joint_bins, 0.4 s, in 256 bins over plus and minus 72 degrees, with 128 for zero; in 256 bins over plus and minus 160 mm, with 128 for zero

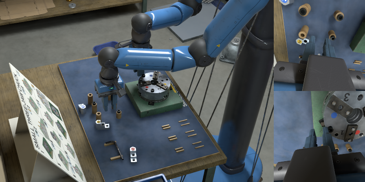R joints -29 0 107 -1 -107 -161, 388 -51 113, 1 0 -100, -17 99 0, 18. L joints -16 22 72 0 -95 -74, 553 77 85, 0 0 -100, -100 0 0, 22. Torso joints 828. Base. Camera 931 1251 1250, -29 -69 -66, -94 35 4

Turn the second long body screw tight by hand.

127 124 132 128 128 129 55 127 127 130 128 127 129 60 128 128 128 128
